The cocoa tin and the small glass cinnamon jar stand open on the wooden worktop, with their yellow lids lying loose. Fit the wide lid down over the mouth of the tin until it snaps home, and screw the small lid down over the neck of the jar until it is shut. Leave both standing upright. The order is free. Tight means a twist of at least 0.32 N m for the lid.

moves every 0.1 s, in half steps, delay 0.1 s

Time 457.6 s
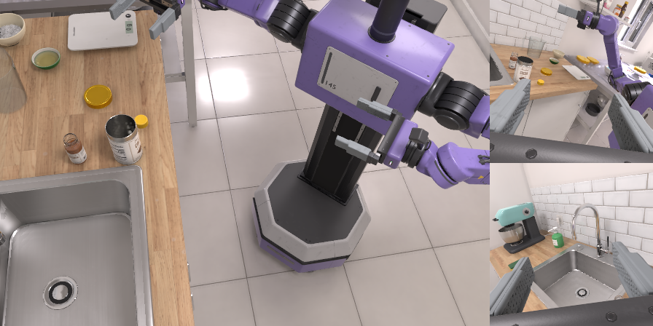C558 R451668442449507414414498551094e492724546 L567688398415507553551481584094e697694378

hold
R491516508502504496500
R479538519507508492500
R463566533513514483500
R449588543518520478500
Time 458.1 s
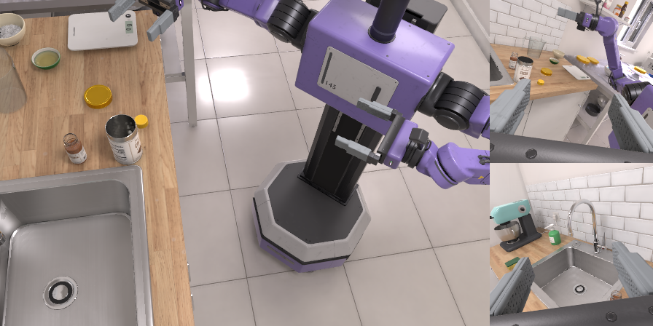C558 R449672444446510416416499554094e493725547 L567688398415507553551481584094e697694378

R443600549522526474500
R444604551522528471500
R446600550524528470500
R447598549524528470500
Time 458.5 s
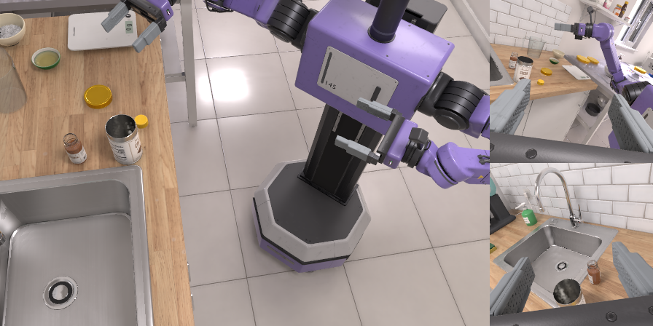C558 R439689453438529427425505566094e497729550 L567688398415507553551481584094e697694378

R450594550524528470500
R451594551523528468500
R453592550522528471500
R452594549522528471500
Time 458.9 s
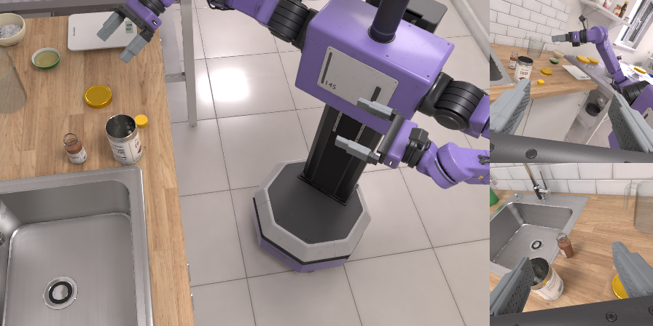C558 R430706461435550444438507578094e499728552 L567688398415507553551481584094e697694378

R452596549524528470500
R452600549524528470500
R454604545524528470500
R455610542522528471500
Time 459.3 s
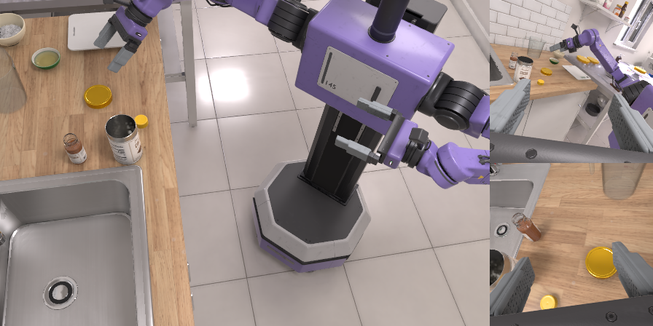C558 R422723470437569463453505588094e498724552 L567688398415507553551481584094e697694378

R461612532520524475500
R466608522517520481500
R474594511512512489500
R480576502
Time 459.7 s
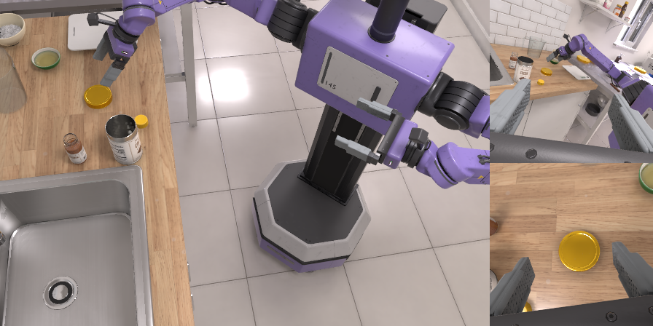C558 R415742475445581480467501594094e495721551 L567688398415507553551481584094e697694378

R488552500
R495526499
hold
hold
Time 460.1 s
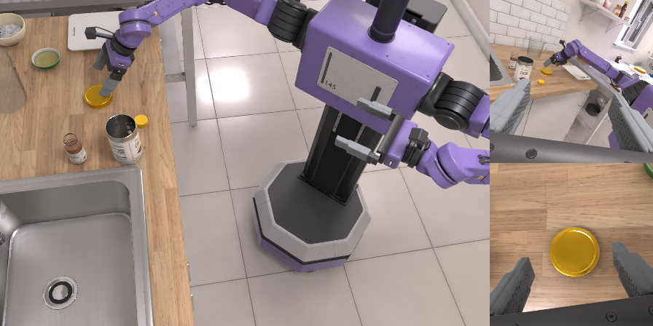C558 R413751475445582482468499595094e494721550 L567688398415507553551481584094e697694378

R499502498
R486520496
R473540493
R466558490499502498500
R469564490
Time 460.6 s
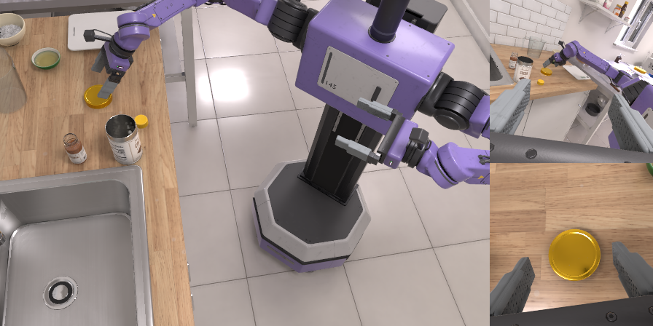C558 R411754475445582482468500595094e493720549 L567688398415507553551481584094e697694378

R477558492
R486546496498500501500
R495528499
hold
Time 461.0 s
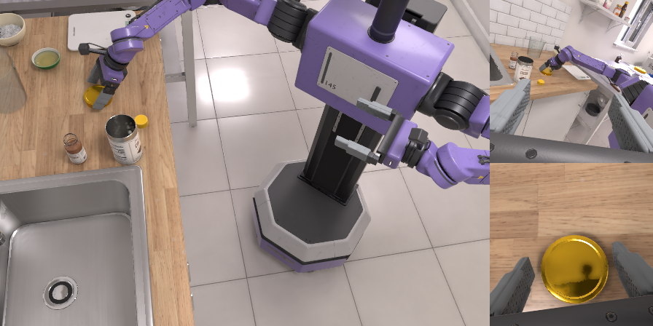C558 R406763473446582482469500595094e491719547 L567688398415507553551481584094e697694378

hold
hold
R499500498500500500460
R500498500500500500460
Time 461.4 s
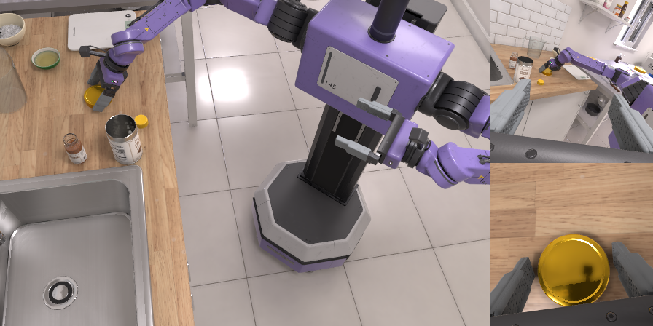C558 R406766473445582482469501595094e491719547 L567688398415507553551481584094e697694378

R500498500500500500460
R500498500500500500490
R500500500500500500490
R500500500500500500490
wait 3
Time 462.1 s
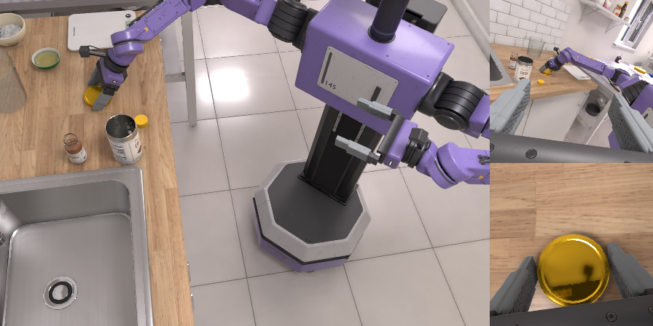C558 R406766473445582482469501595084e491719546 L567688398415507553551481584094e697694378

hold
R500472500
R500444500
R502410496500498500500
R506392494500496500500
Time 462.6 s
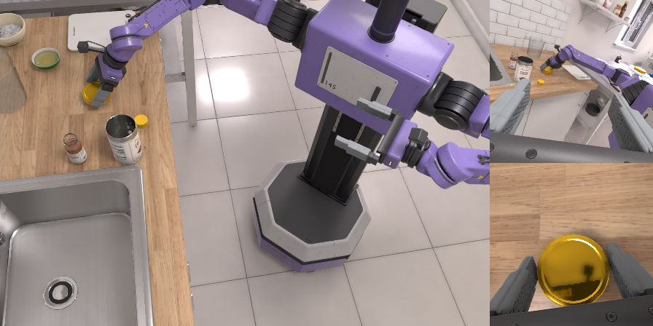C558 R406760473445582481469501595084e491719547 L567688398415507553551481584094e697694378

R516384479500488500500
R530388464500476500500
R549404441500466500500
R564424424500462500500
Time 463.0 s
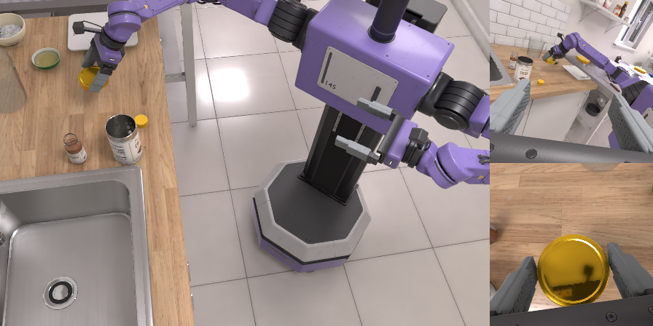C558 R409740469447581476460501592084e490717545 L567688398415507553551481584094e697694378

R575448410500460500500
R583466404500458500500
R585480400500456500500
R586484402500458500500
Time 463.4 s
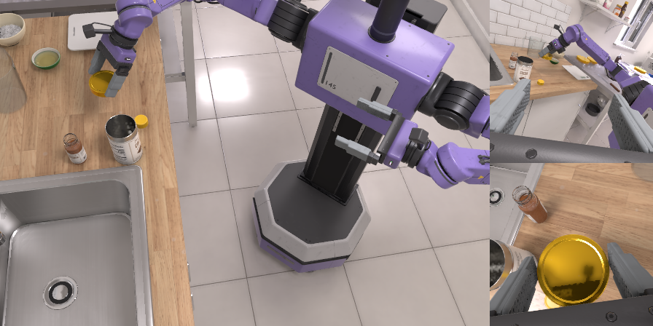C558 R422731453454581464439500579084e487714543 L567688398415507553551481584094e697694378

R581486409499464498500
R573488419499468498500
R559490434499474498500
R546492448500482500500
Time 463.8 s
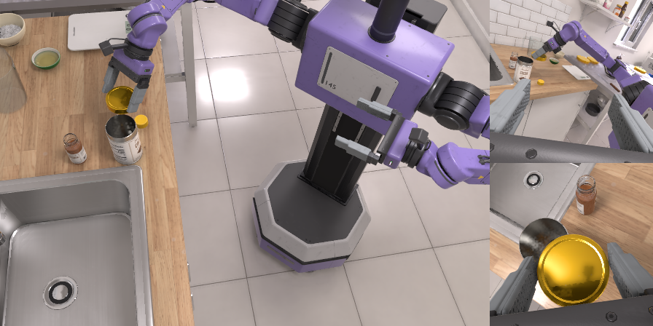C558 R436729438463582455423500564084e484710538 L567688398415507553551481584094e697694378

R528496468500490500500
hold
hold
hold
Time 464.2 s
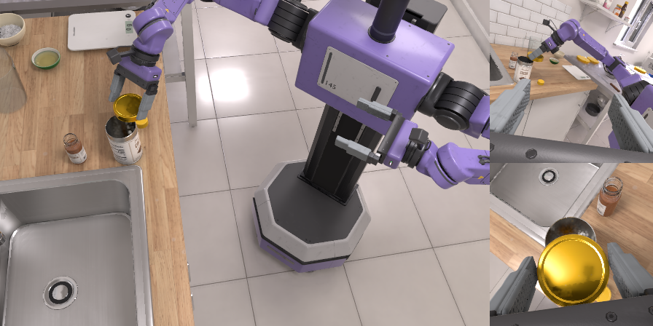C558 R441728432466582453419500559084e482707535 L567688398415507553551481584094e697694378

R487508482491498505500
R476516466484498512500
R473522460482498513500
R476522466484500512500
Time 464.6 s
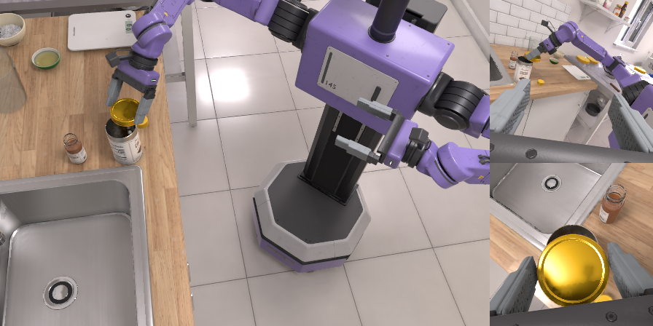C558 R438730429463578449419500558084e482707535 L567688398415507553551481584094e697694378

R484520477489500509500
R490516487
R496510493
R496506493
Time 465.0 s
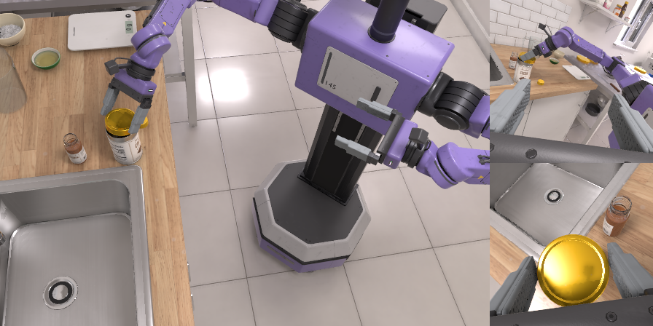C558 R436733425460573444419500558084e482707535 L567688398415507553551481584094e697694378

R496504493502500499500
R495506496502500496500
R496510498506500494500
R499512498511500491500
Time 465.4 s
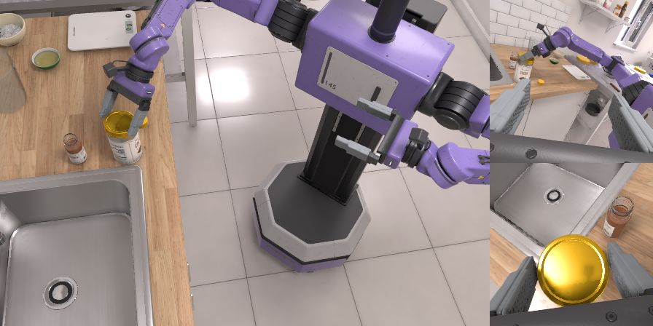C558 R435734424461574445419500558084e481706534 L567688398415507553551481584094e697694378

R499516498516500491500
R499516498517500490500
R500512500
hold
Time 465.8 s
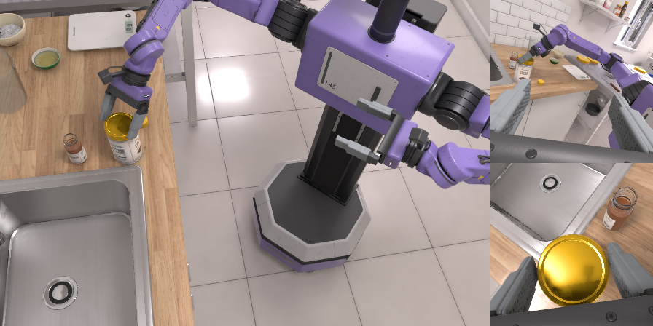C558 R435737424465580452419500558084e480703530 L567688398415507553551481584094e697694378

R501500502502500499500
hold
hold
R500508500
R500516500
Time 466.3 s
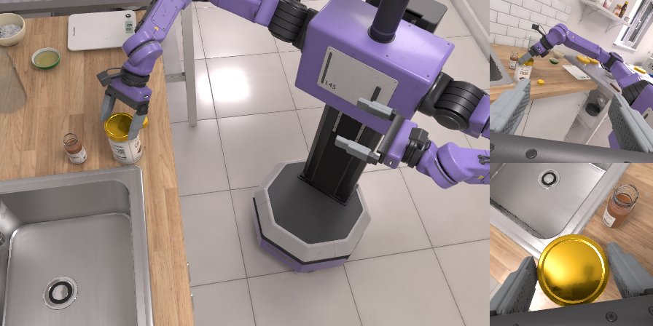C558 R435737424466581453419500558084e479703529 L567688398415507553551481584094e697694378

R500522500
R500526500
R500528500
R500528500502500496500
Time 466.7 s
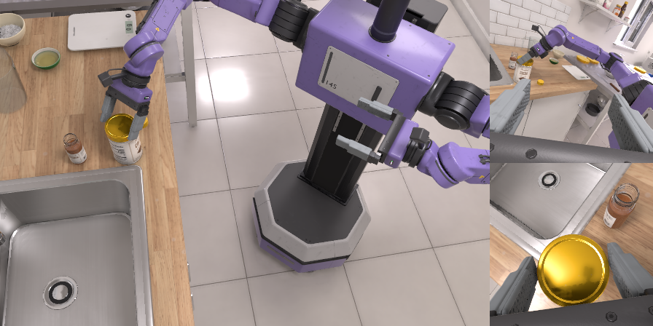C558 R435738424465580452419500558084e479703529 L568688398415507553551481584094e697694378

hold
hold
R500514500
R500500500
